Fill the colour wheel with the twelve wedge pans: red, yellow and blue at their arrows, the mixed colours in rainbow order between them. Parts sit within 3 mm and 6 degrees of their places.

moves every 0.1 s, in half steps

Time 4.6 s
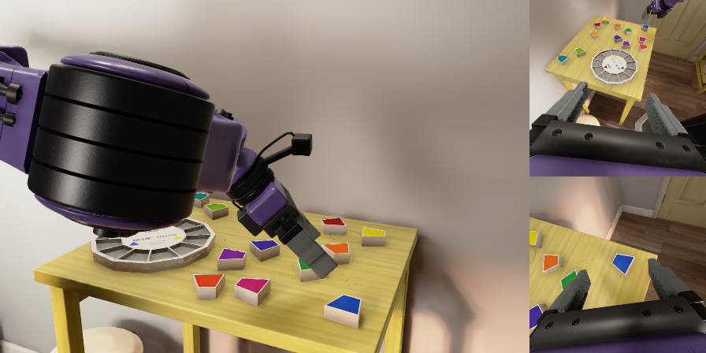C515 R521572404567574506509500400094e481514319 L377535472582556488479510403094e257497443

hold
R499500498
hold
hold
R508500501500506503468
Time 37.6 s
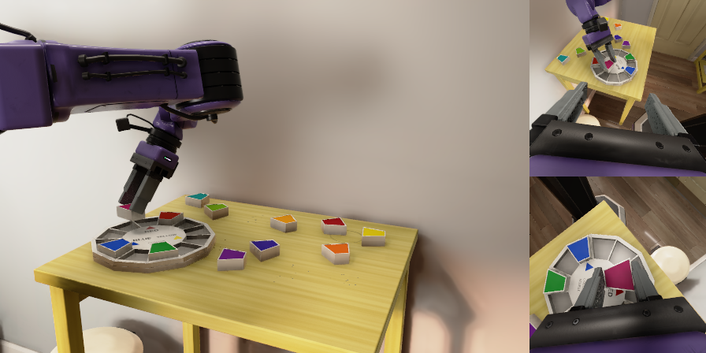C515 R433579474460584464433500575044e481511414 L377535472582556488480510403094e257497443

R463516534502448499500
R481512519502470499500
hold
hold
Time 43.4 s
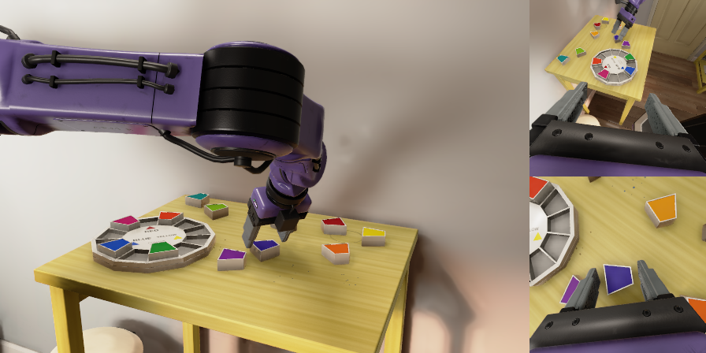C515 R501589459476582551591500542062e498513355 L377535472582556488479510403094e257497443

hold
hold
hold
hold
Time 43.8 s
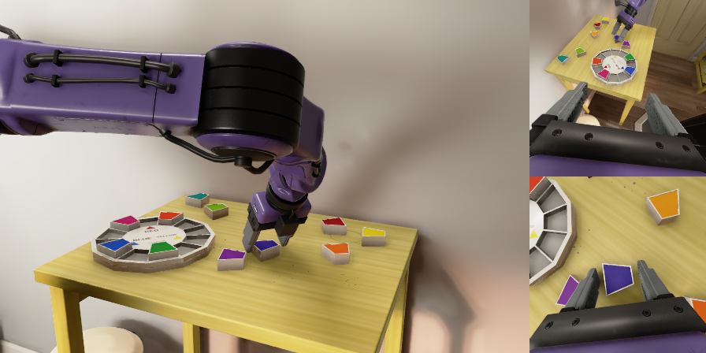C515 R501591459476583551591500542062e498513355 L377535472582556488479510403094e257497443

R500500500500500500478
hold
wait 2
R500496500500500500495
R500488500
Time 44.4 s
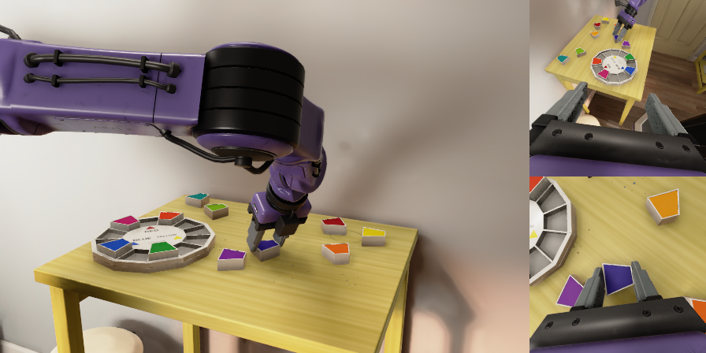C515 R501591459476583551591500542044e498513355 L377535472582556488479510403094e257497443

R498466501
R497440500
R484428499
R466432500
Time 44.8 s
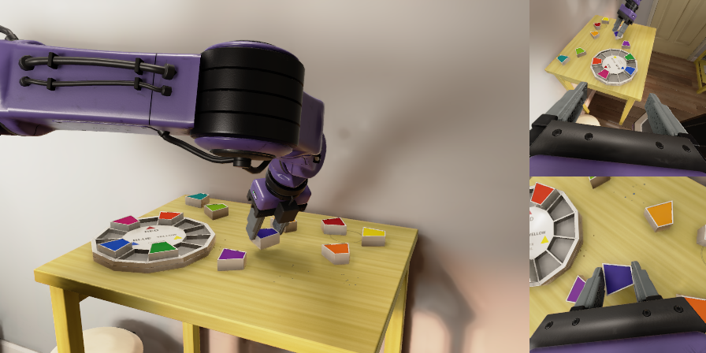C515 R500583459476582551591500542044e497512353 L377535472582556488479510403094e257497443

R434450501500502500500
R401472503
R371488503
R354496503500502500500
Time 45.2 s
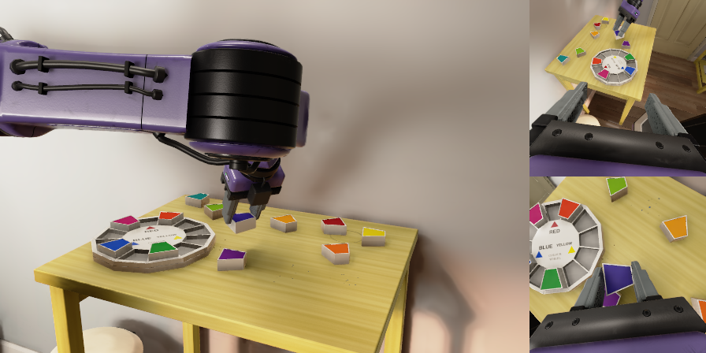C515 R487577459477583551591500541044e497512350 L377535472582556488479510403094e257497443

R345498502
R344498503500504500500
R344498507
R349500516501504502500
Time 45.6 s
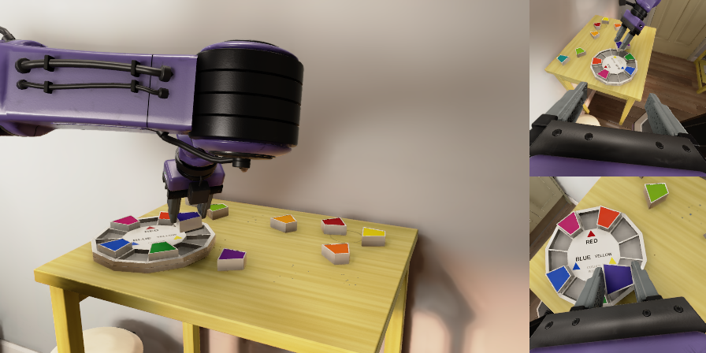C515 R461577460478583551592499540044e497512353 L377535472582556488479510403094e257497443

R350504518
R349508511e504514594
R361514500501502502500e500516589
R386518489e497520574
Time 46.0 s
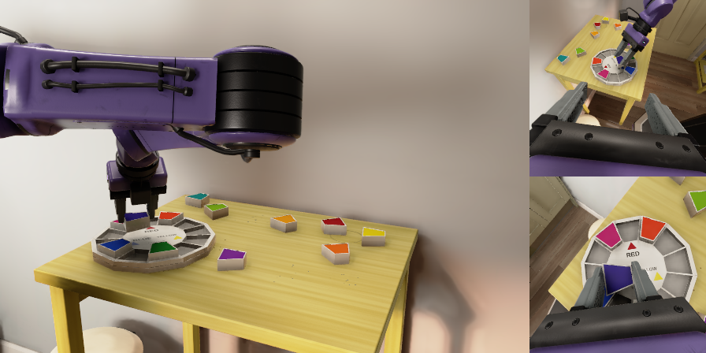C515 R437579462478583552592500539044e498514368 L377535472582556488480510403094e257497443

R422516488
R456512490
hold
R493504498
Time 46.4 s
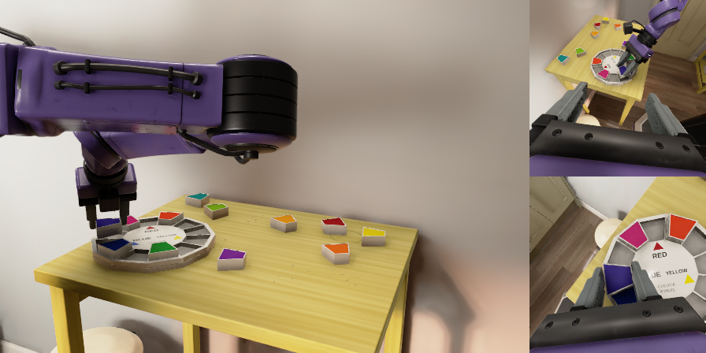C515 R427581460478582552592500538044e498516375 L377535472582556488479510403094e257497443

hold
hold
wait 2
R500504500
R500508500
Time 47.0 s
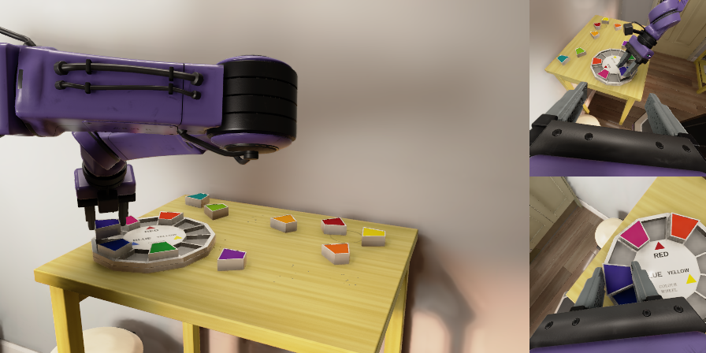C515 R427581460478582552592500538044e498516375 L377535472582556488479510403094e257497443

R500512500
R500514500
R500514500
R500514500
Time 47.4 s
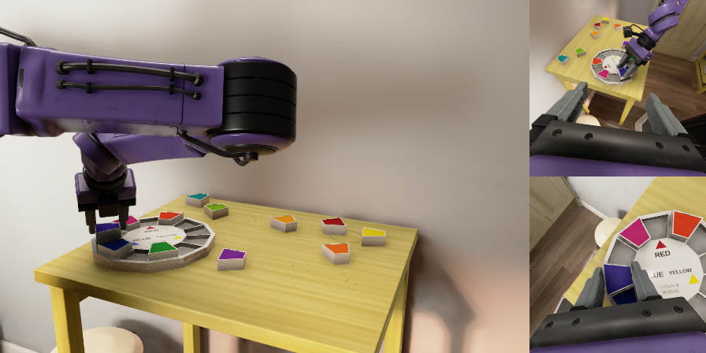C515 R427583460478582552592500538044e498516376 L377535472582556488480510403094e257497443

R500514500
R500514500
R500514500
R500514500
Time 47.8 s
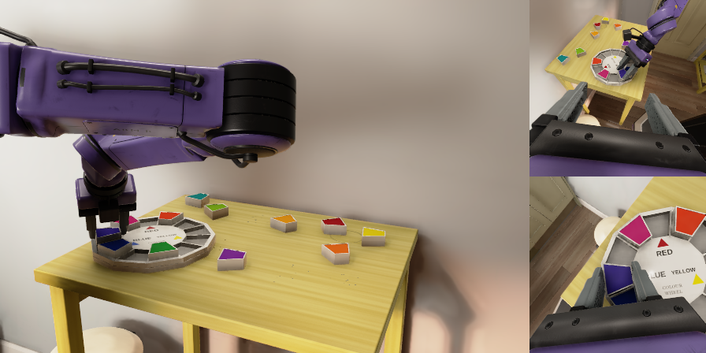C515 R427586460478582552592500538044e498517376 L377535472582556488480510403094e257497443

R500514500
R500514500
hold
R500506500
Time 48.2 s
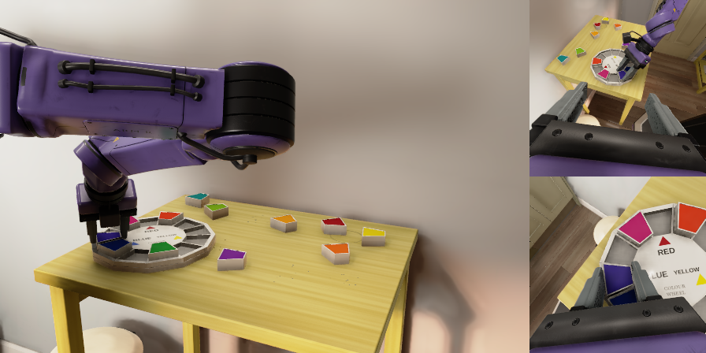C515 R427588460478582552592500538044e497518377 L377535472582556488479510403094e257497443

hold
hold
R500502500499500498518
hold
hold
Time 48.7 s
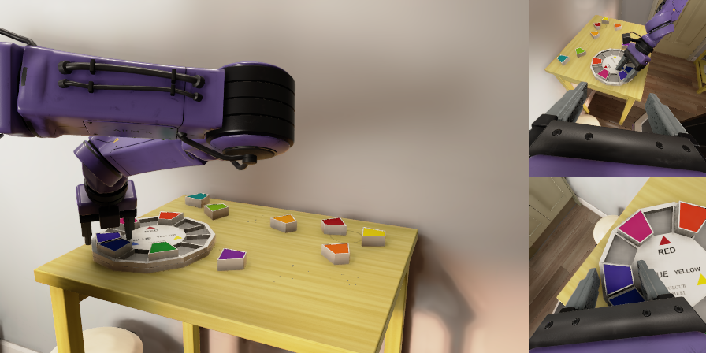C515 R427588460479583552592500538062e497518377 L377535472582556488479510403094e257497443

hold
R499498498
R499492498
R502484499
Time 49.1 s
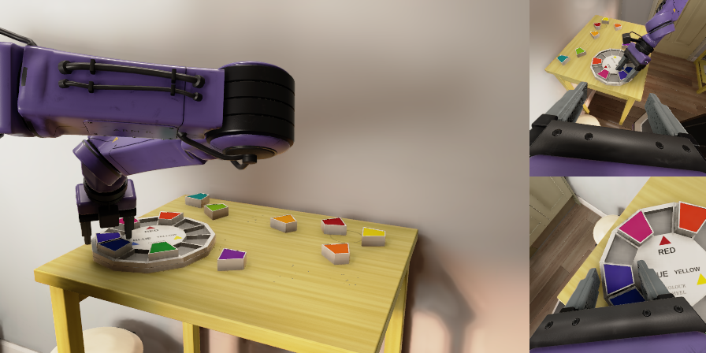C515 R427588460479583552592500538062e497518377 L377535472582556488479510403094e257497443

R503468500
R513458508500504500500
R540458528500508500500
R578468535498516501500
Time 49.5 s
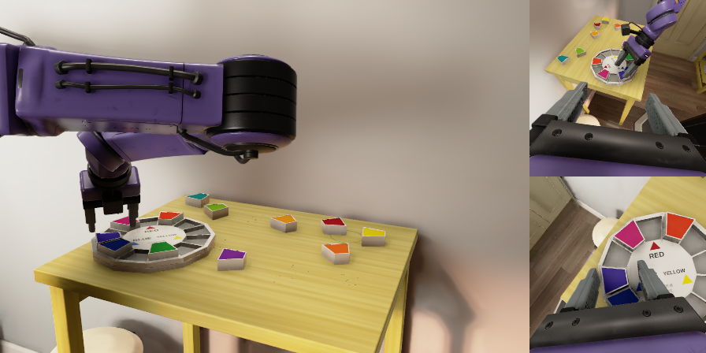C515 R430582462480583552593500536062e498516375 L377535472582556488479510403094e257497443

R623480522498526501500
R652490495498534501500
R670496465500540500500
R669500443499542498500
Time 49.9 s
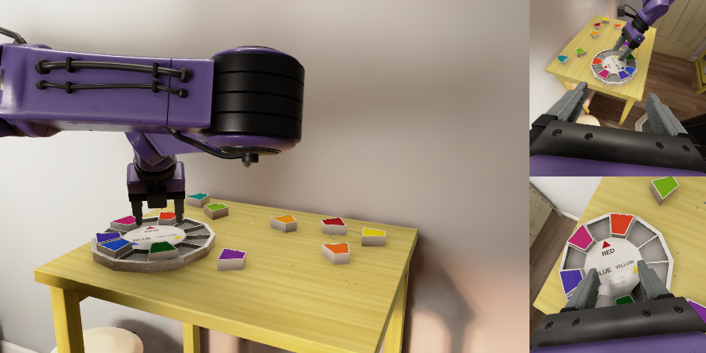C515 R454580461490583555598501518062e498513362 L377535472582556488479510403094e257497443

R661502429499542498500e481484373
R650506427497540500500e475484387
R636514435497538500500e475484412
R614520449497532500500e478490439
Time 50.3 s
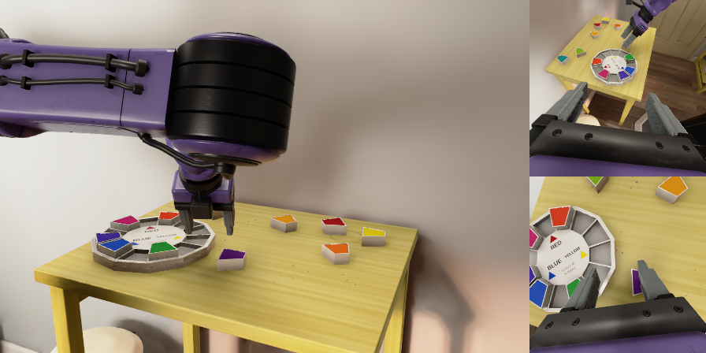C515 R479581451502584555600501495062e495511343 L377535472582556488479510403094e257497443

R580526467499522498500e488492469
R549528482499514498500
R522522493
hold
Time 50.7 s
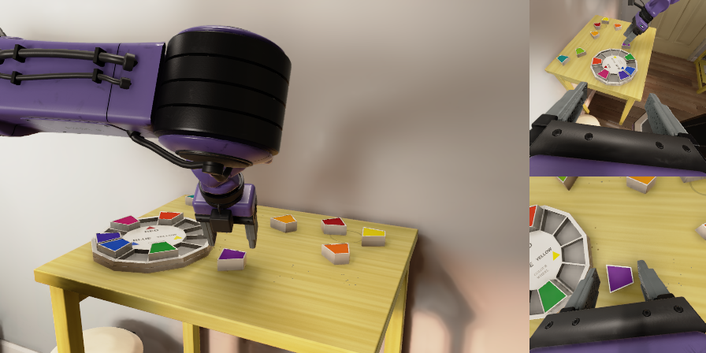C515 R487585447507584554599500487062e493510339 L377535472582556488480510403094e257497443

hold
hold
hold
R499512498
R499522498
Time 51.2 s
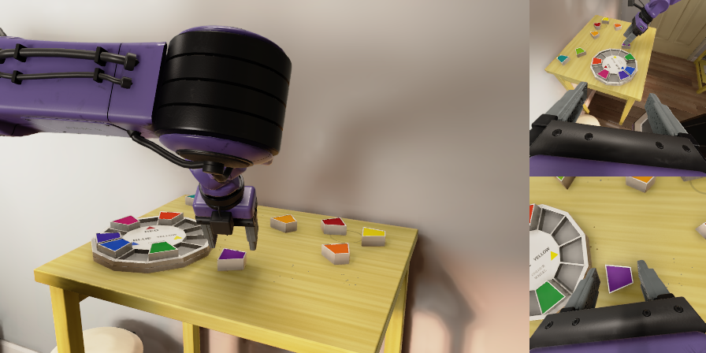C515 R487586447507584554599500487062e493510340 L377535472582556488479510403094e257497443

R500530500
R500532500
R500522500
hold
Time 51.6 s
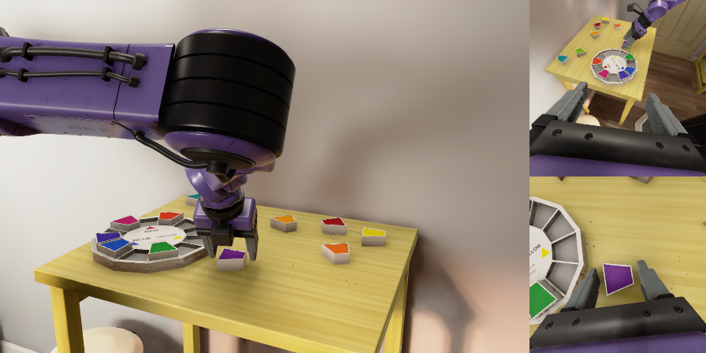C515 R487591447507584554599500487062e494511342 L377535472582556488479510403094e257497443

hold
hold
R500500500500500500478
hold
hold
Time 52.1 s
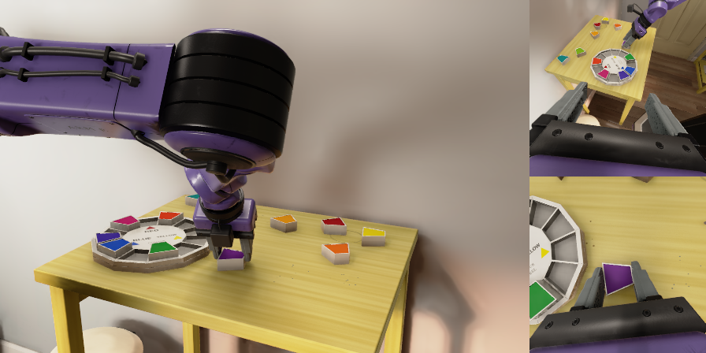C515 R487591447507584554599500487044e494511342 L377535472582556488479510403094e257497443

hold
R500498500
R500492500500500500495
R500480500
R498454501
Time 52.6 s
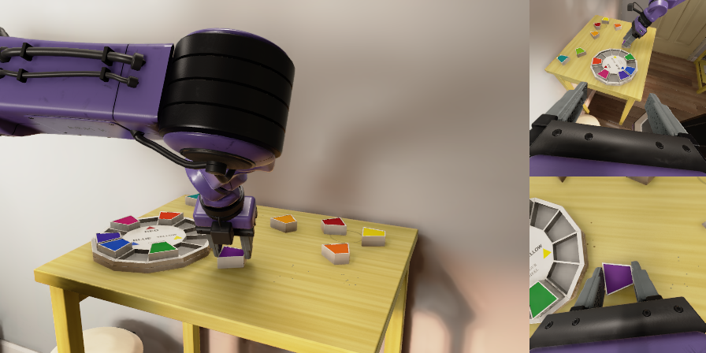C515 R487589447507584554599500487044e494511341 L377535472582556488479510403094e257497443

R494432502
R477428509
R455440520
R427462546
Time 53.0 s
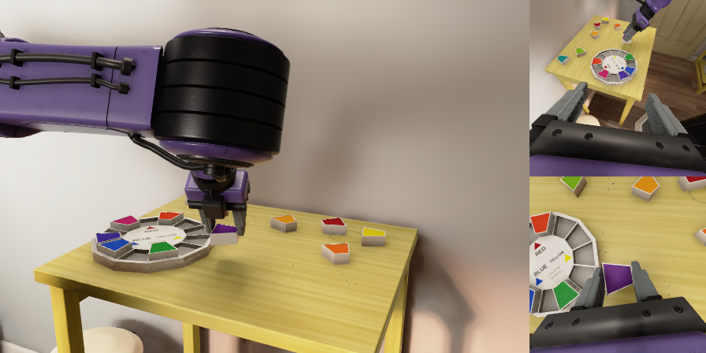C515 R483579449507584554599500487044e493510339 L377535472582556488479510403094e257497443

R403480571
R379492586
R360498587
R343500577
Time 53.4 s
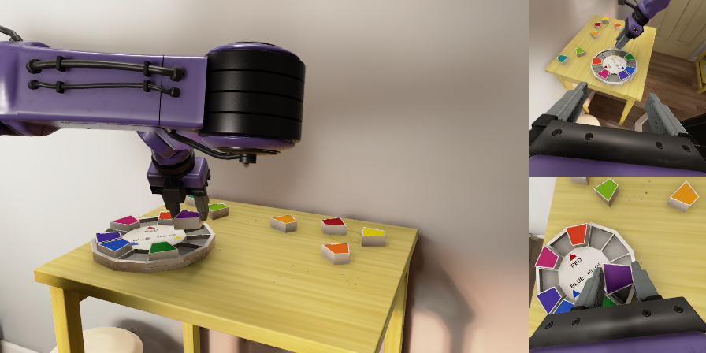C515 R463577462507584553599500487044e498512358 L377535472582556488480510403094e257497443

R336500563e496520664
R334506544
R341512527
R367516515501500502500
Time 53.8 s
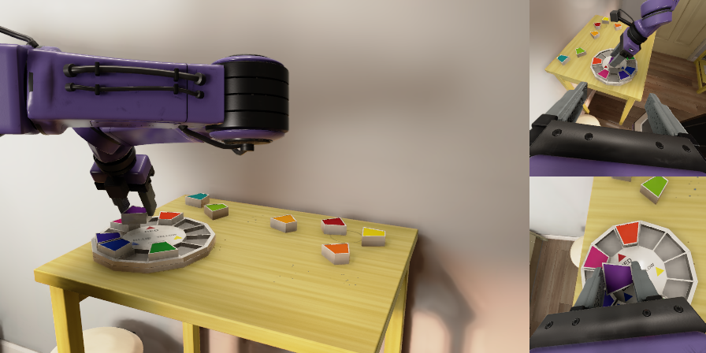C515 R437579470507584554599500487044e496516384 L377535472582556488480510403094e257497443

R401518510
R440514506
R471510504
R490506500
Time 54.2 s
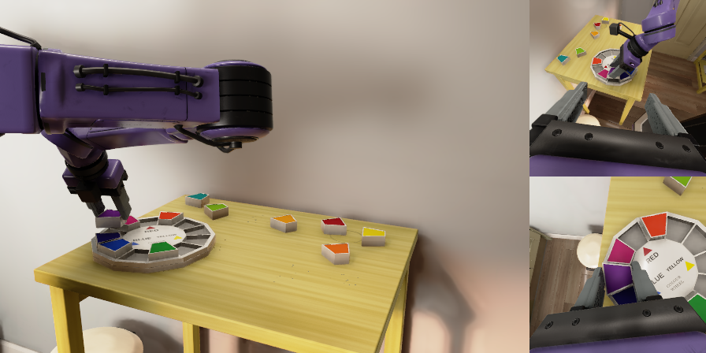C515 R427581471507584554599500487044e492517396 L377535472582556488479510403094e257497443

hold
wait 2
R500500500
R500504500
R500508500
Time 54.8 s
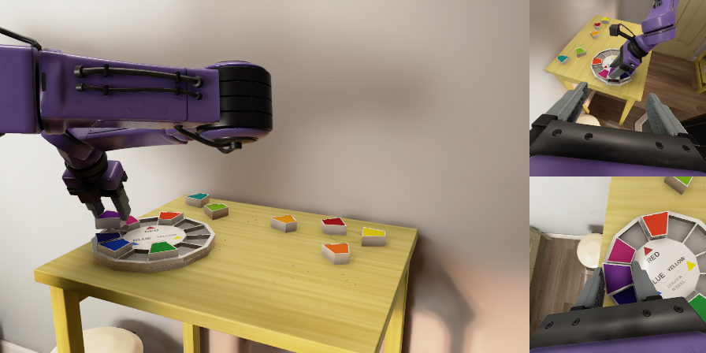C515 R426581471507584554599500487044e492518396 L377535472582556488479510403094e257497443

R500512500
R500514500
R500514500
R500514500
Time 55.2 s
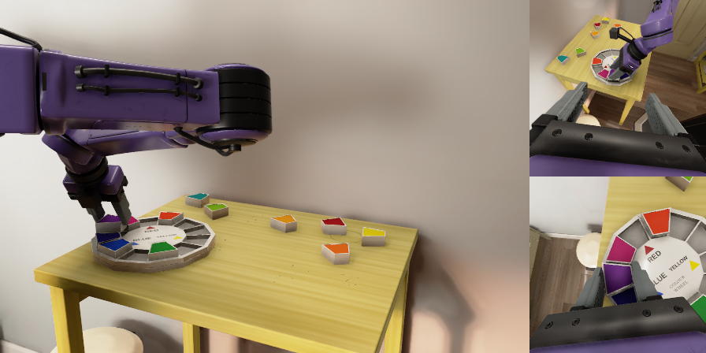C515 R427584471507584554599500487044e491518397 L377535472582556488480510403094e257497443

R500514500
R500516500
R499516498
R499516498
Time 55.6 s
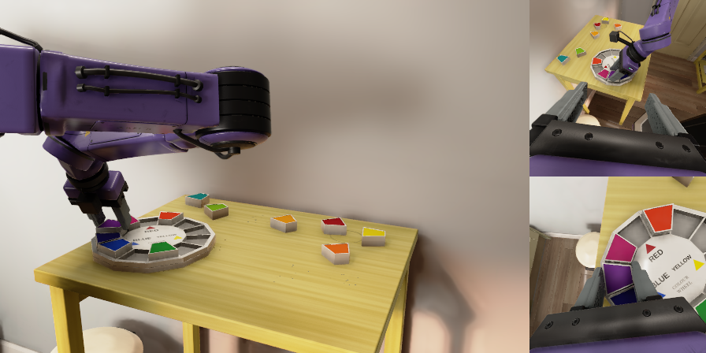C515 R426586471507584554599500487044e491519397 L377535472582556488480510403094e257497443

R500514500
R500512500
R500510500
hold
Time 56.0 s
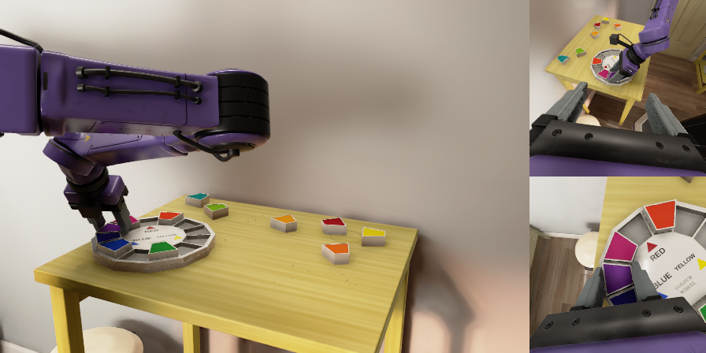C515 R426588471507584554599500487044e491520397 L377535472582556488479510403094e257497443

hold
R500502500498500501518
hold
hold
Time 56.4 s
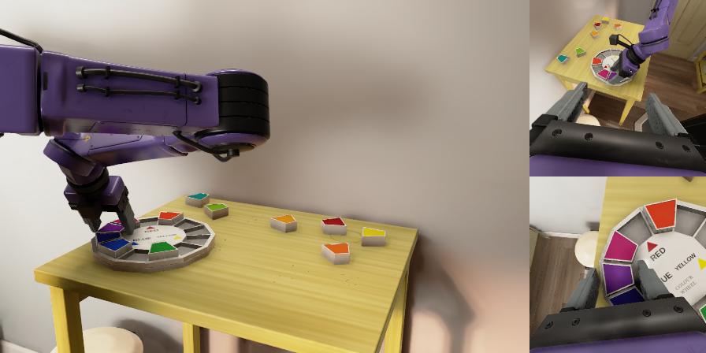C515 R426588471507584553599500487062e491520397 L377535472582556488479510403094e257497443

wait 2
R502496499
R502492499
R500478500
R501462502
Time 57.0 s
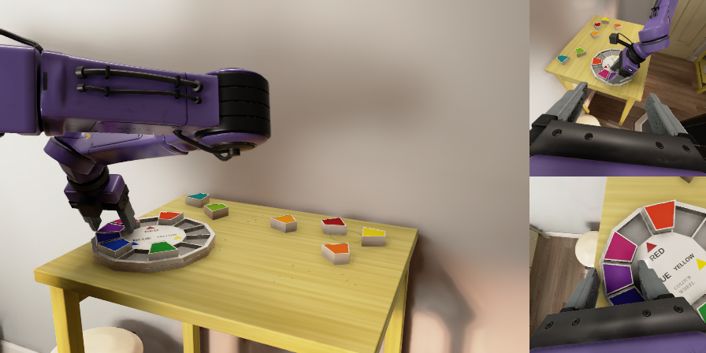C515 R427587471507584553599501487062e491520397 L377535472582556488479510403094e257497443

R511456512497496500500
R527460523496490501500
R549474543493482500500
R573488563488472501500e511492475
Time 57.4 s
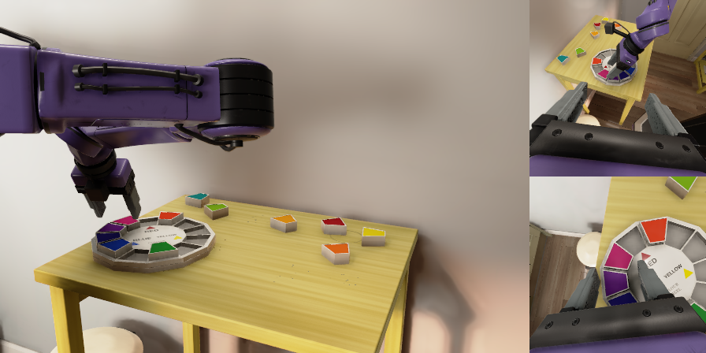C515 R430581474504585552600500491062e492517395 L377535472582556488479510403094e257497443

R591496580486464501500
R602498589484460499500
R607498593484458499500
R607498593486458498500
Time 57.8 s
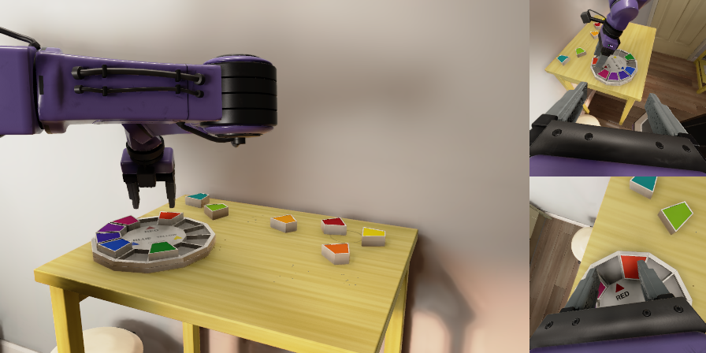C515 R446581488495590543599500513062e493515394 L377535472582556488480510403094e257497443

R607500593486458498500
R607502593485458496500
R603508586486460495500
R594516578488464494500
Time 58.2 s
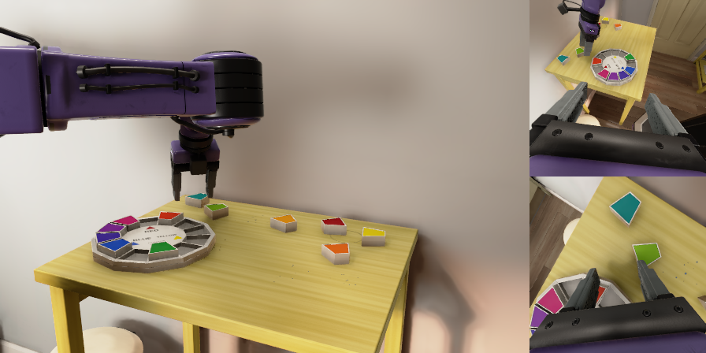C515 R463581503487594533594501535062e488514404 L377535472582556488480510403094e257497443

R571524560491472494500
R547528537495482496500
R523526518498490497500
R510518507
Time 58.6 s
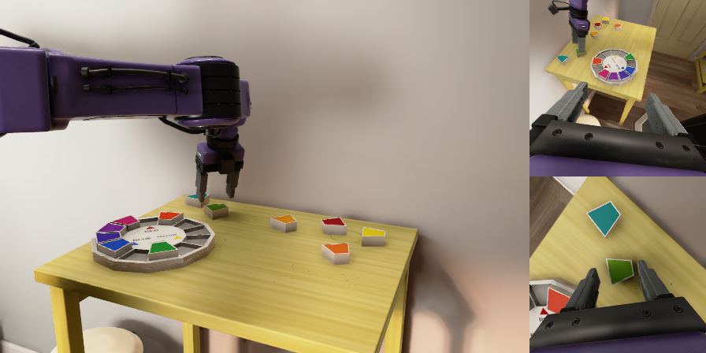C515 R473585511485595527588501547062e481517414 L377535472582556488480510403094e257497443

R504510502
hold
hold
hold
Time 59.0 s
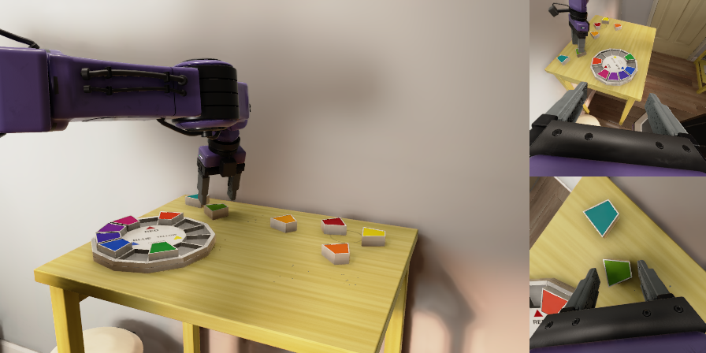C515 R473586511485595527588500548062e480517414 L377535472582556488479510403094e257497443

hold
R500512500
R500522500
R498530501
R498530501
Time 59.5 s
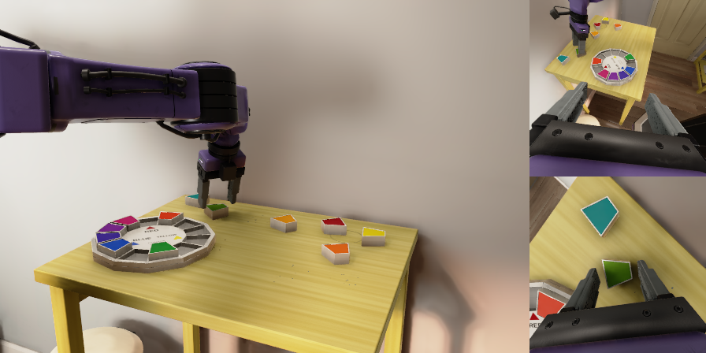C515 R473589511485595527588500548062e480518415 L377535472582556488479510403094e257497443

R499522498
hold
R500504500
hold
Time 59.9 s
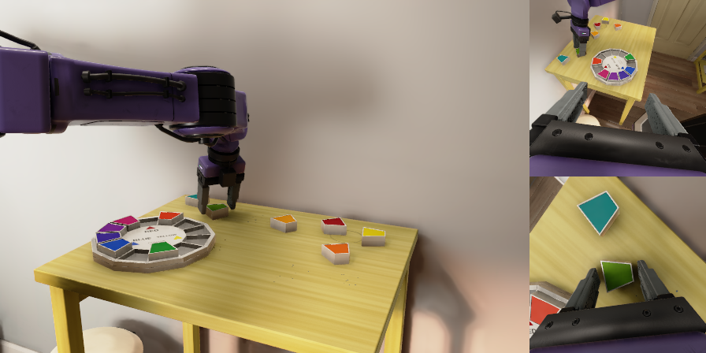C515 R473592511485595527588500548062e479520415 L377535472582556488479510403094e257497443

R500500500
hold
R500500500500500500478
hold
